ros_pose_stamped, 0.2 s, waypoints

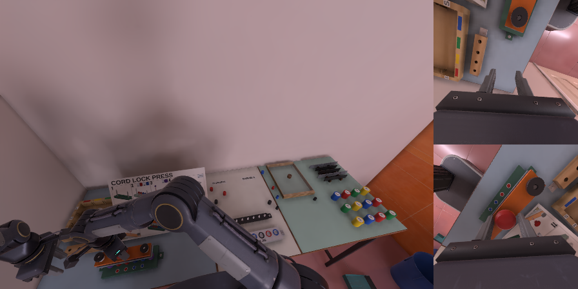R 309 304 131, 0 0 -100, 71 70 0, 49. L 298 487 156, 0 0 -100, -97 -24 0, 40. Base. Camera 56 -12 812, 76 -14 -64, -18 -98 0
right_pose: {position: {x: 0.3094, y: 0.3039, z: 0.1305}, orientation: {x: 0.388, y: 0.922, z: -0.001, w: 0.001}}
right_gripper: {position: 0.0495}
left_pose: {position: {x: 0.2981, y: 0.4873, z: 0.1562}, orientation: {x: -0.788, y: 0.616, z: 0.001, w: 0.001}}
left_gripper: {position: 0.0401}
base: {forward: 0.0000, left: 0.0000, turn_left: 0.000}

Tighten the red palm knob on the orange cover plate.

right_pose: {position: {x: 0.3090, y: 0.3038, z: 0.1298}, orientation: {x: 0.157, y: 0.988, z: -0.001, w: 0.000}}
right_gripper: {position: 0.0505}
left_pose: {position: {x: 0.2981, y: 0.4868, z: 0.1565}, orientation: {x: -0.784, y: 0.621, z: 0.000, w: -0.001}}
base: {forward: -0.0002, left: 0.0005, turn_left: 0.000}
